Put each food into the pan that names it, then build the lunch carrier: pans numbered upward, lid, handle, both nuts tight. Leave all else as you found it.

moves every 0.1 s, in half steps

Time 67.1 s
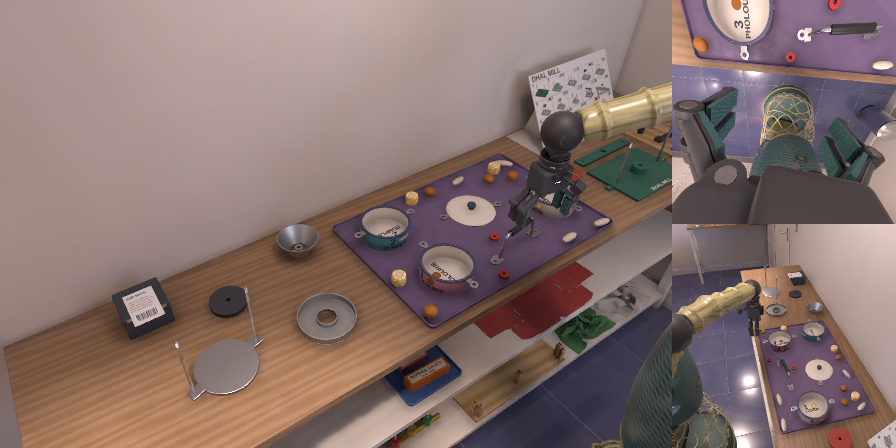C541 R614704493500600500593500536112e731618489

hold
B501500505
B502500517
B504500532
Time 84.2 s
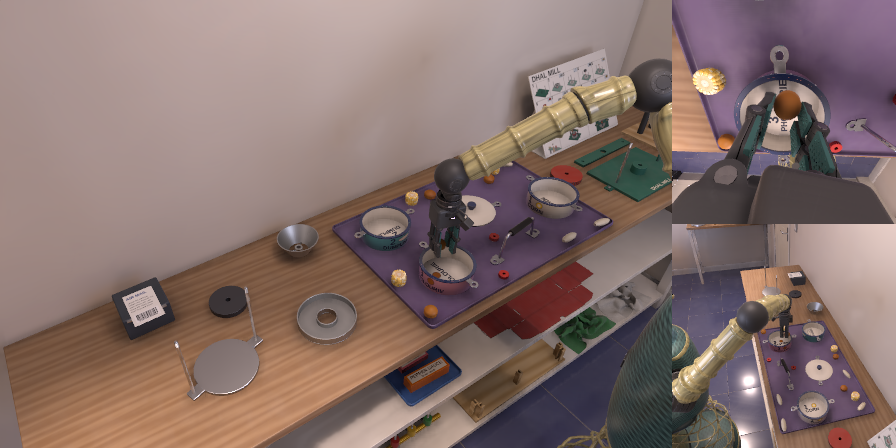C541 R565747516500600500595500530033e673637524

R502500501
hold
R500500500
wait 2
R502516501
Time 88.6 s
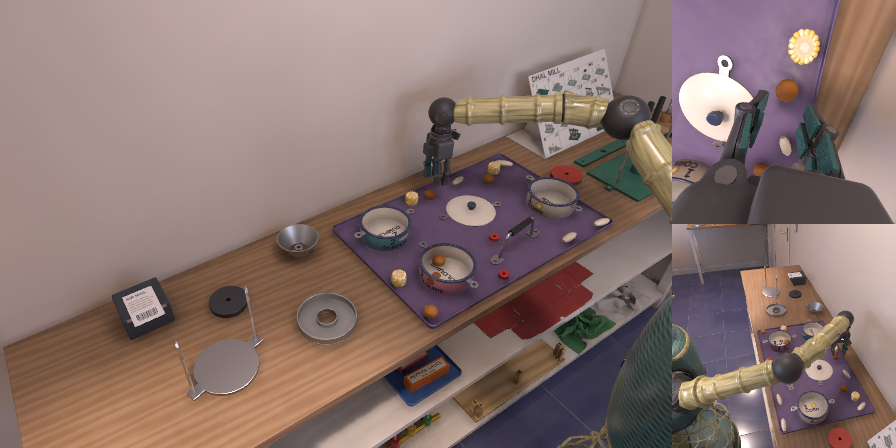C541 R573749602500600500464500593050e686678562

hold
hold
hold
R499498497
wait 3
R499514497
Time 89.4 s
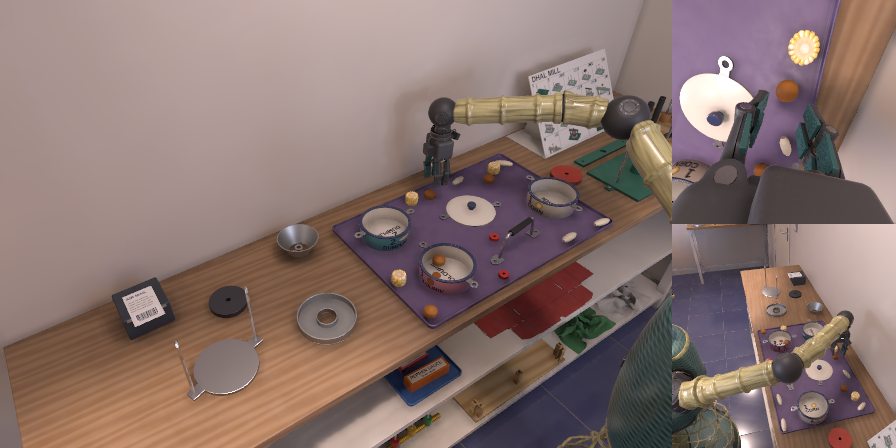C541 R573749601500600500464500593050e686678562

R499532497
R500552500
R500560500e498528512
R500550500e499526510
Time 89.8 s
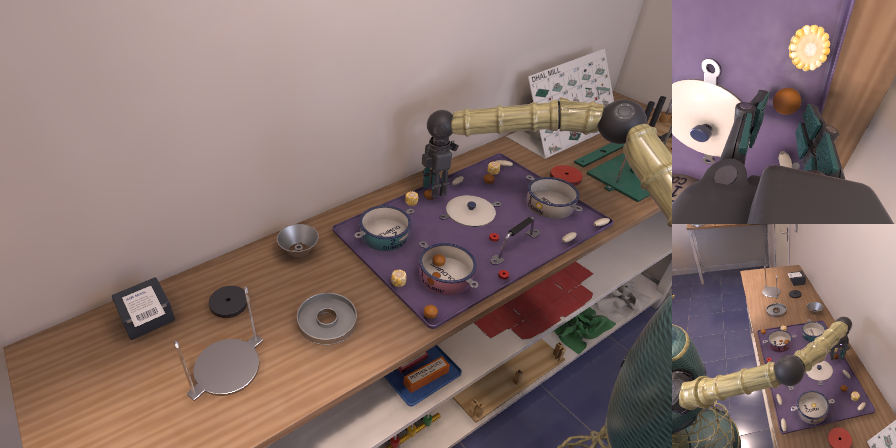C541 R573761601500600500464500593050e685682563

R501534498e500516506
R499516497
hold
hold
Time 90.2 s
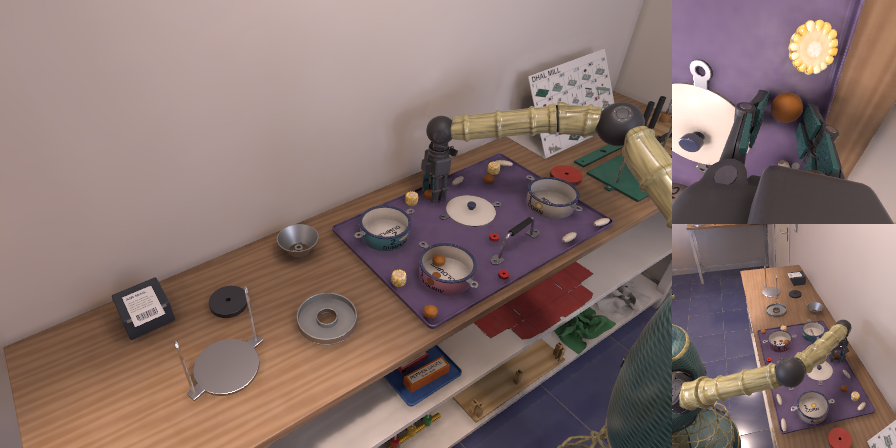C541 R573764601500600500464500593050e685684564

R501498498500500500483
hold
hold
R500500500
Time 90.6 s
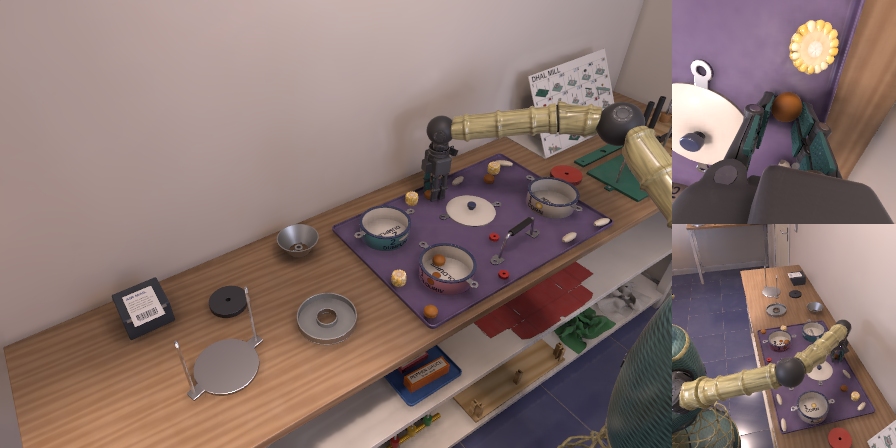C541 R573764601500600500464500593035e685684564

hold
hold
hold
R499482491
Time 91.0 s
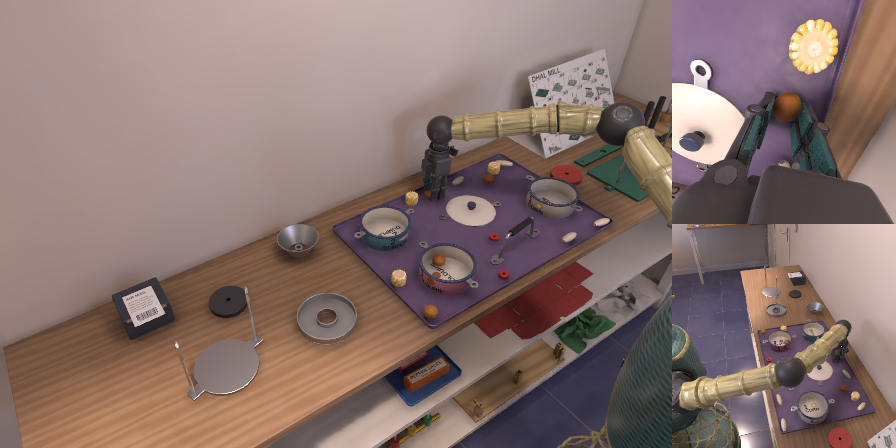C541 R573764601500600500464500593033e685684564

R498464480500498500500
R493454447500494500500
R490458414500490500500e509462486
R488464390500488500500e509464486
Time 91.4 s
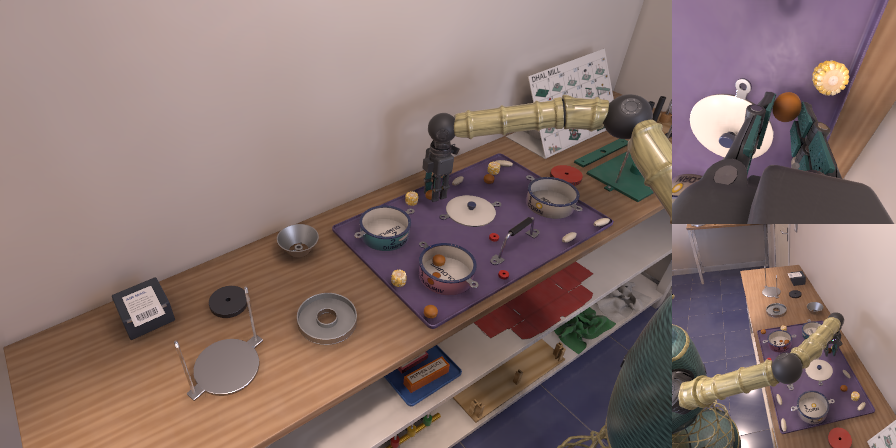C541 R572755587500600500459500591033e687678562

R488474379500486500500e503466484
R487478375500486500500e496466482
R486480372498486499500e492468480
R487480370498486499500e486470478
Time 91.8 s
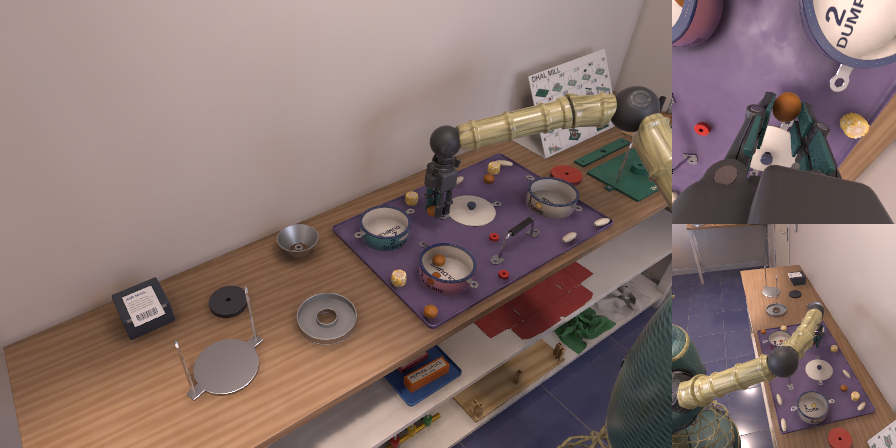C541 R569750560500600501450499586033e687670558

R488480371498486499500e481470476
R488480373498486499500e477470475
R486480372498486499500e472470471
R486480372498486499500e468472470
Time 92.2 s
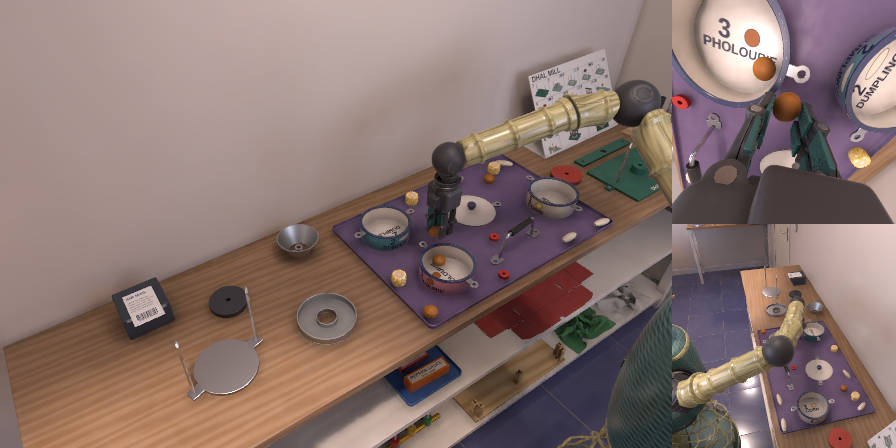C541 R566746532500600501441500581033e682663552

R487482375498486499500e466476469
R489488382498486499500e465478468
R489496394498488499500e464484470
R492510427e472494482
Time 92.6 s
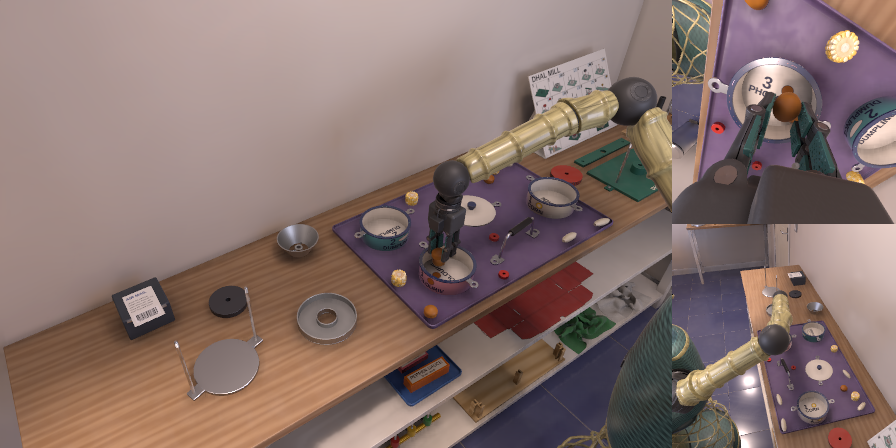C541 R563744508500600501433500575033e674657544

R495520460498496499500e481504493
R498516487
hold
R500498500499500502500
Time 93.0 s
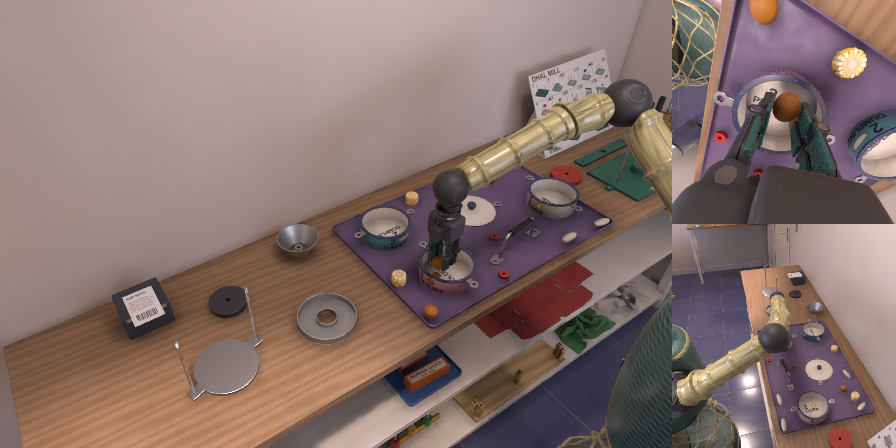C541 R563747505501600500433501574033e671658543

R500498500
hold
hold
R498516499
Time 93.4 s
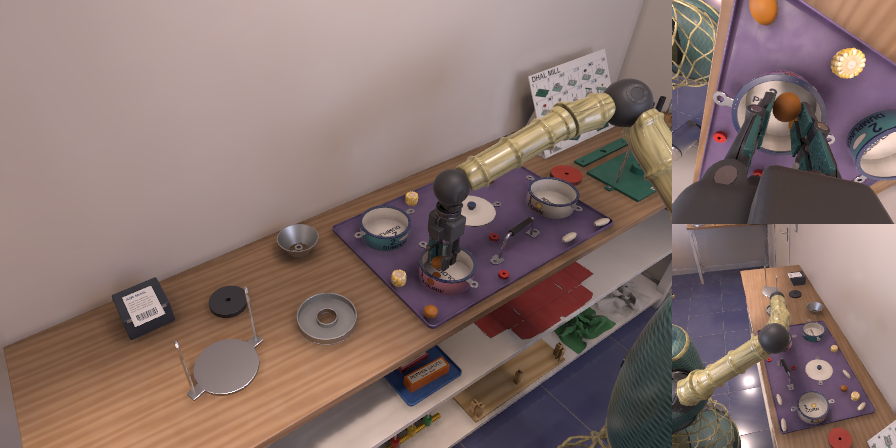C541 R563747505500600500433500574033e672658544

R500534500
R500554500e487522508
R500564500e483526511
R500556500e483522507
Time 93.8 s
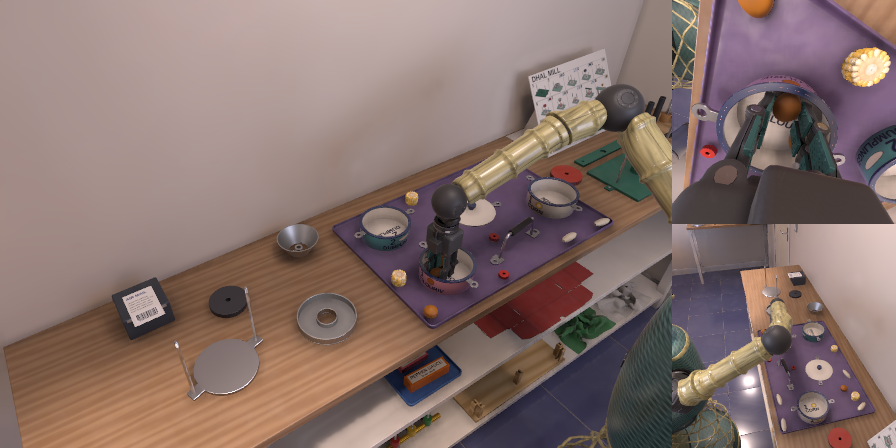C541 R563759505500600500433500574033e669662545

R499538502500500500507e490514505
R502518501e497508503
Re499502502
hold
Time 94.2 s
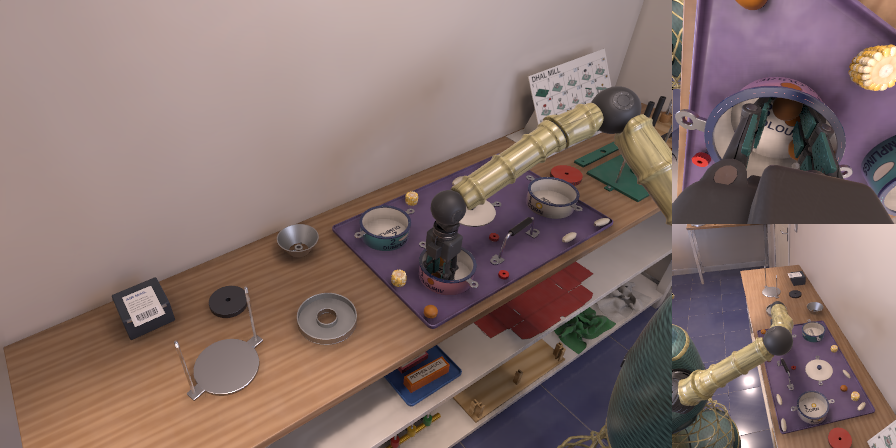C541 R563762505500600500433500574040e668664546

hold
hold
R498482499
R500460500
R500434500e520476492
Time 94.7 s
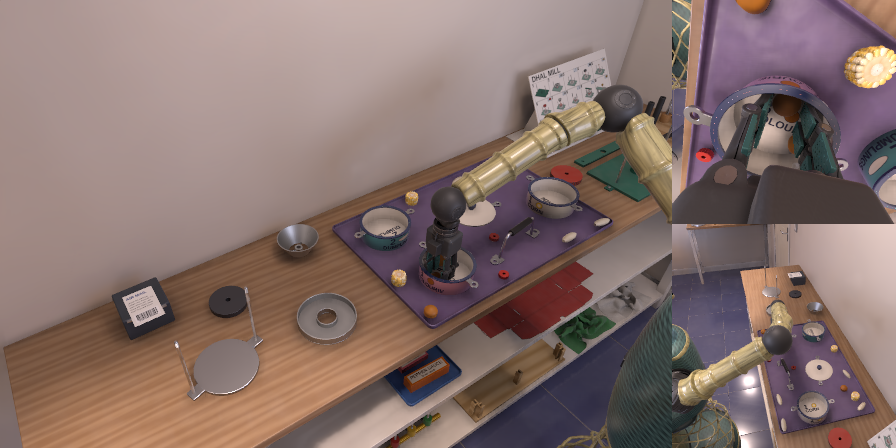C541 R563758505500600500433500574040e669662545

R502414507500502500500e526472492
R515406531500506500500e543470498
R527416556500510500510e556476509
R539448582500514500500e565490521
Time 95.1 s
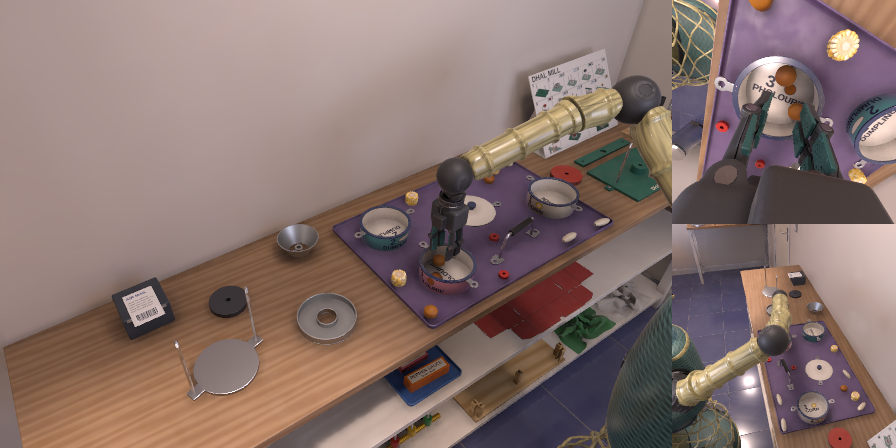C541 R566740511500600500436500577045e678656545

R548484600501518498500e568504530
R551506607501520498500e568514535
R551512607500520500500e565516533
R552512605502518501500e564516529
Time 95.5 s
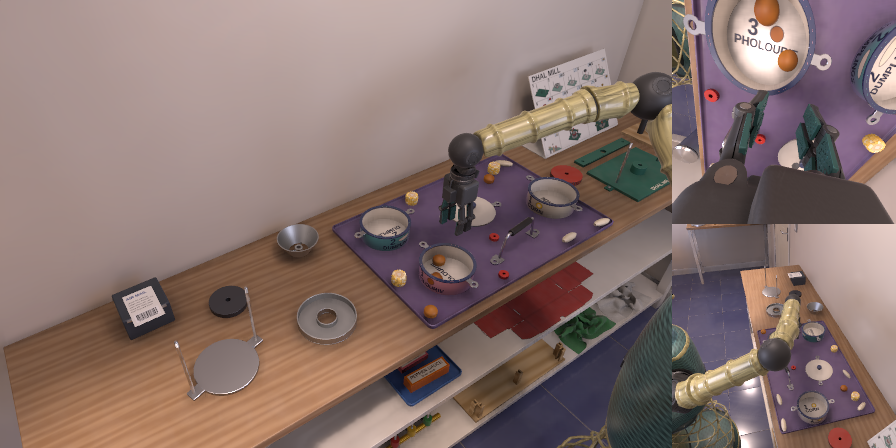C541 R577739534500600499447500585050e693658552

R552512605503518499500e561518526
R551512607501520498500e557520524
R551512607501520498500e553520523
R551514607503520499500e552520521
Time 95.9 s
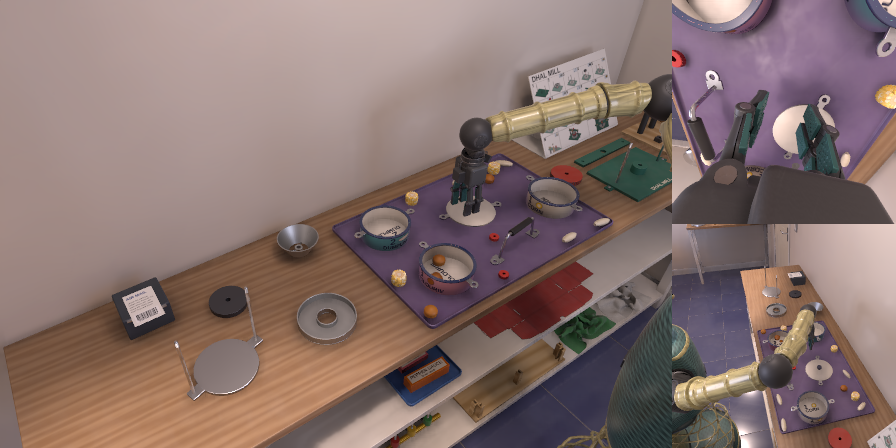C541 R589741558500600499460501592050e706663558

R550514605502520501500e549520517
R549512607500518500500e545522516
R552510605501518498500e541524517
R552512605503520499500e537522515
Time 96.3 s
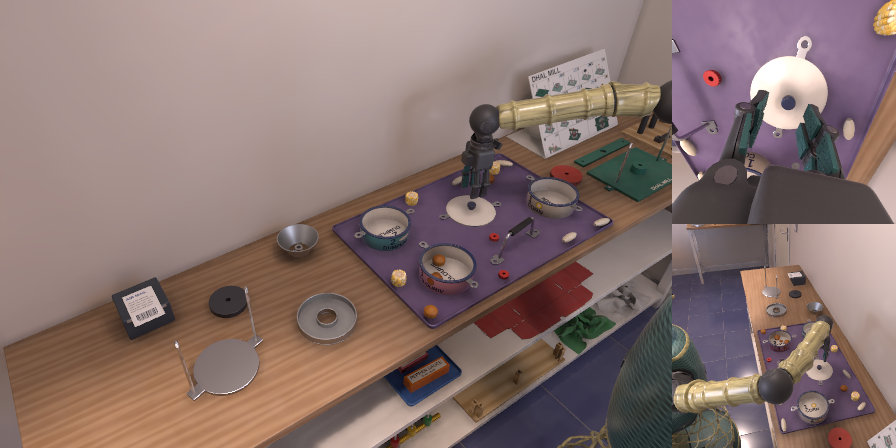C541 R600744581500600499474501597050e717668562

R552514605502520501500e534520512
R549512607502518501500e528522512
R550512605503518499500e521524512
R544510596503518499500e516522510
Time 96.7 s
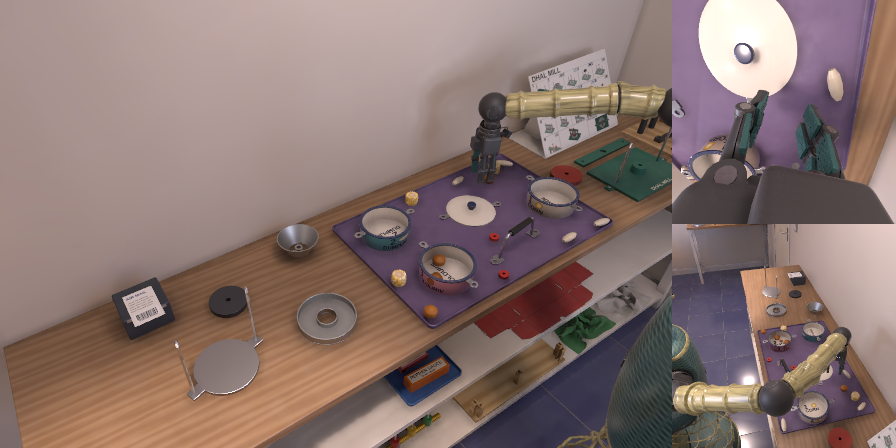C541 R612747605500600499489501599050e723673565

R539508582502516501500e512518508
R530504559503512499500e506512506
R518504538501508498500e501508504
R507502517
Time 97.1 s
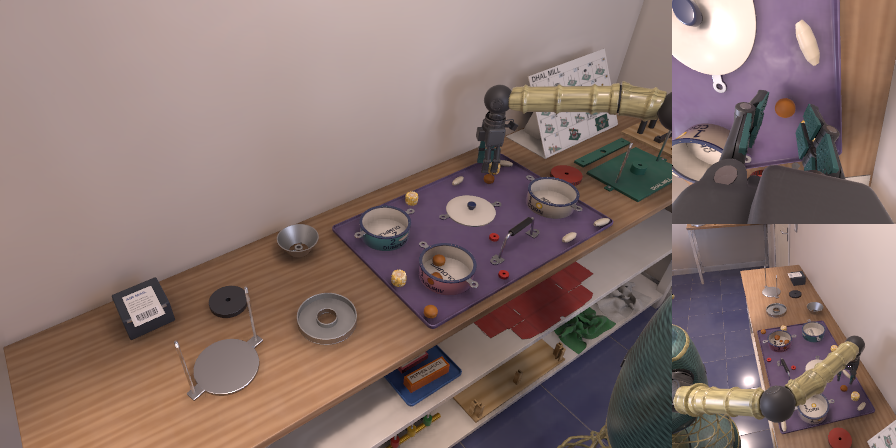C541 R619749619500600500498500600050e725677567

hold
hold
hold
hold
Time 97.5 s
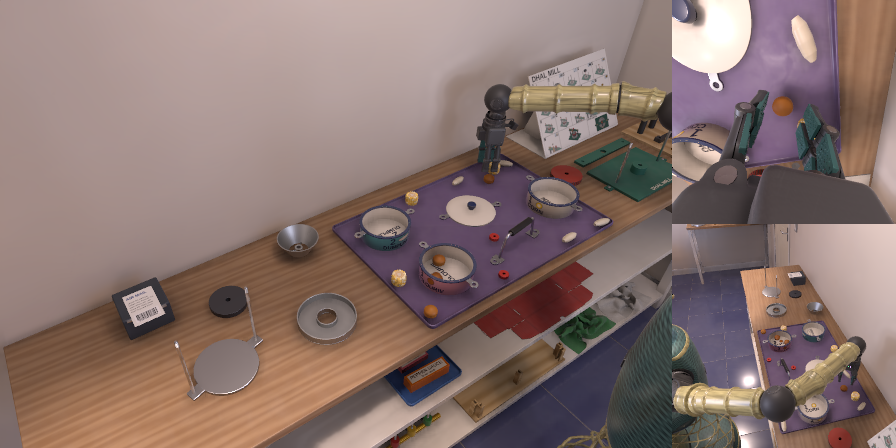C541 R619749620500600500498500600050e725677567

hold
R499514497
R499530497
R500550500
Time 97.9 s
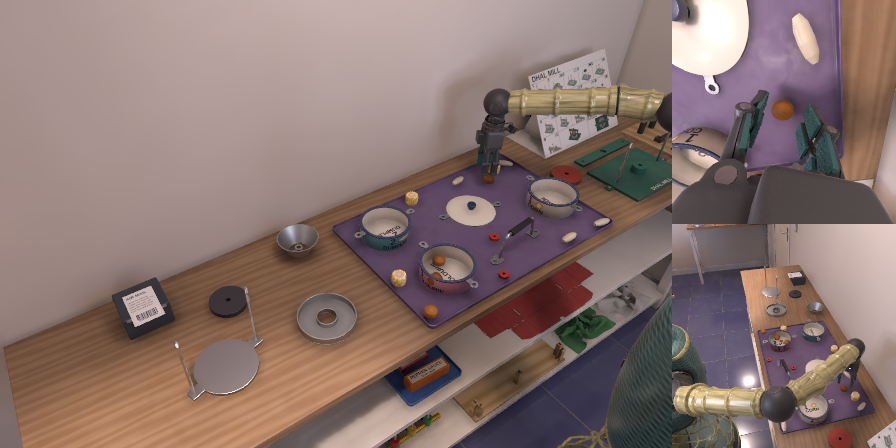C541 R619753620500600500498500600050e725678567

R500560500
R500552500
R500534500e502518507
R499516497
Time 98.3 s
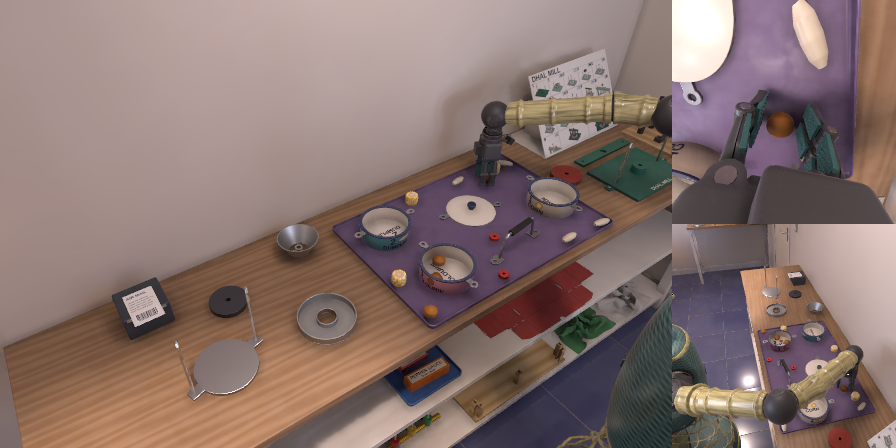C541 R619763620500600500498500600050e724681569

hold
hold
R501498498502500501484
hold
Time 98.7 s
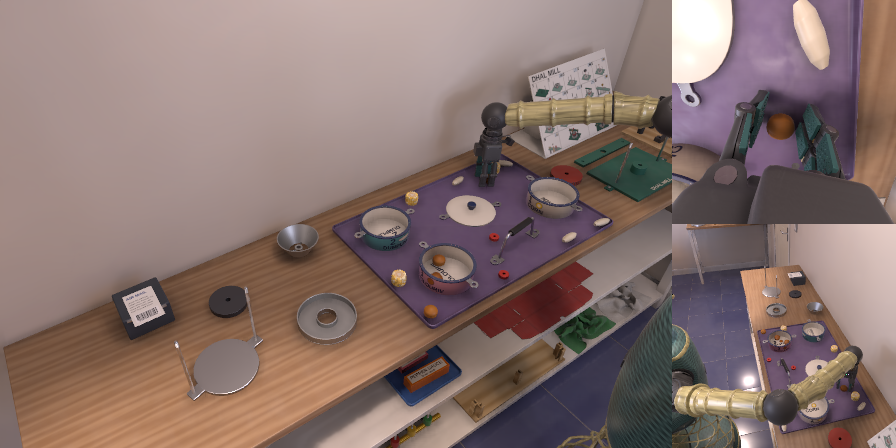C541 R619764620500600500498500600044e724682569

R501498498500500500500
hold
hold
hold
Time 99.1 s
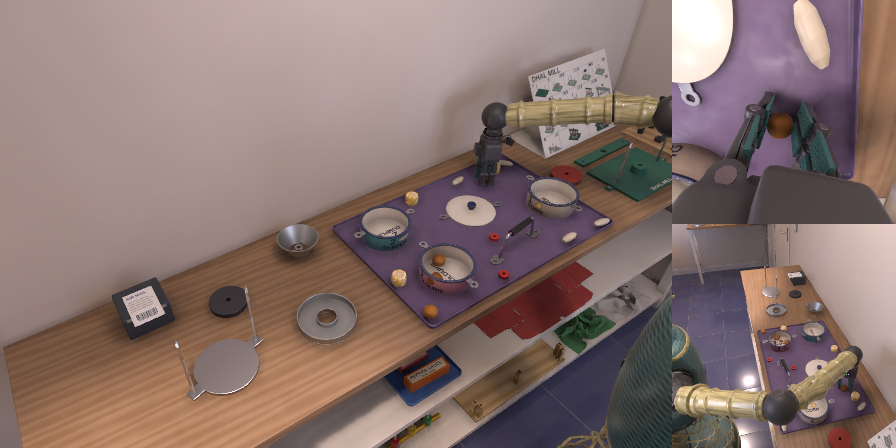C541 R619764620500600500498500600034e724682569

R496482494
R493466483500500500497
R482458454500502500496
R472458424500502500490e498470487
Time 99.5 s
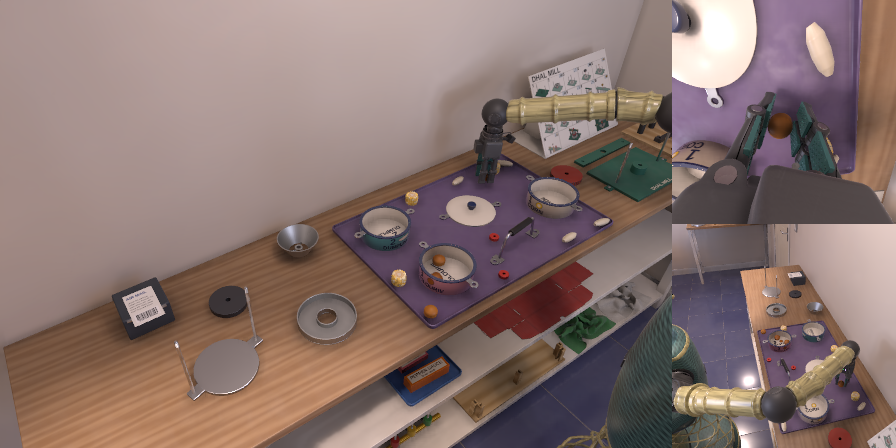C541 R616757613500600500499500600031e725678567

R462468404500502500504e492470487
R458478392500504500500e486468485
R456482385498504499500e478468484
R454482384498504499500e474470484
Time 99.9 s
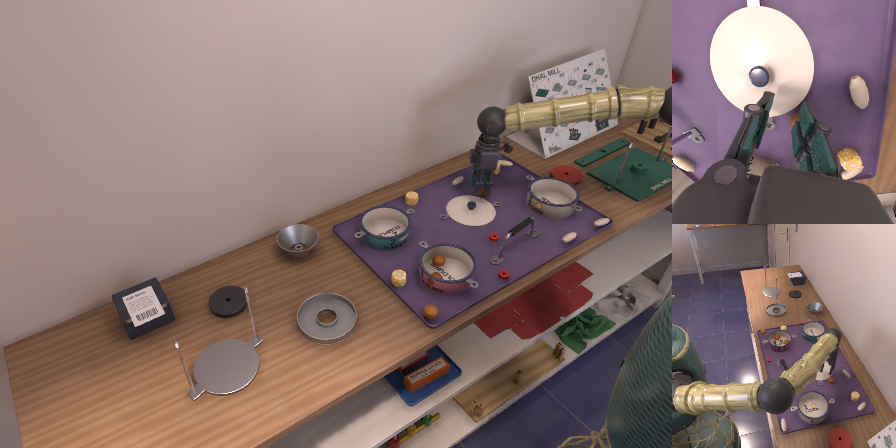C541 R607752589500600500502500600036e722671564

R454484384500504500497e468468482
R456484385500504500500e465466479
R456484385498504499500e461466478
R454484384497504501500e457468476
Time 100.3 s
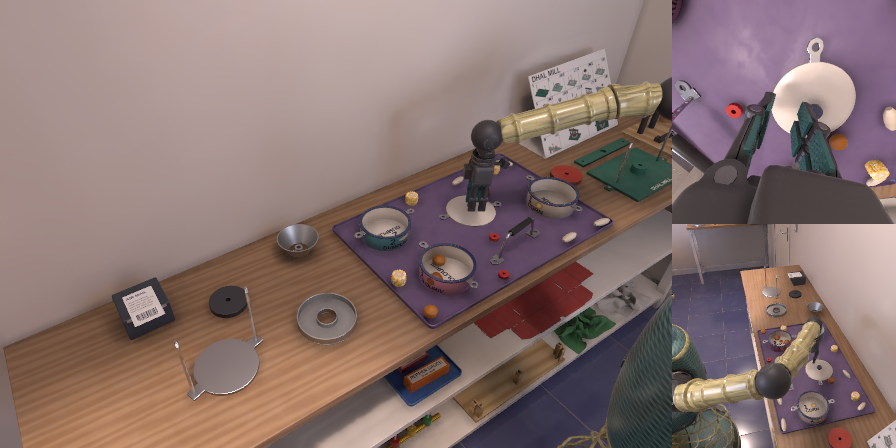C541 R597749564500600501505499600033e714663559

R454484384497504501500e454466475
R468488417e464476481
R485494463e484492492
Re498502499
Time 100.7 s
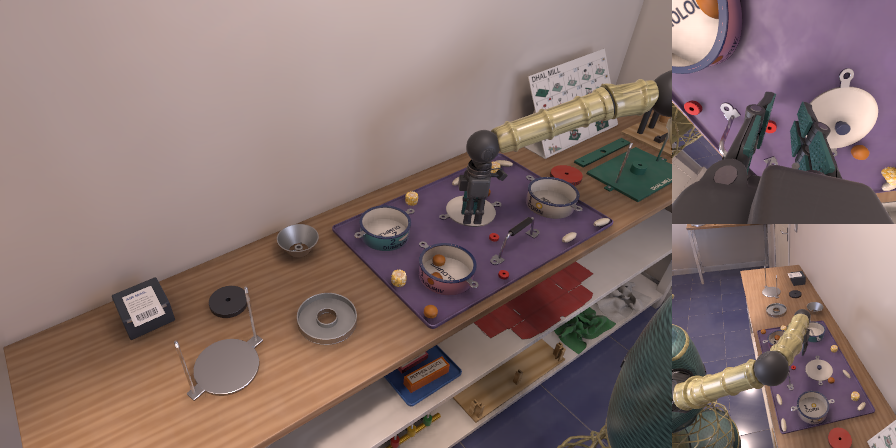C541 R592747550500600500506500600033e707658555

hold
hold
hold
R505500510500510500500
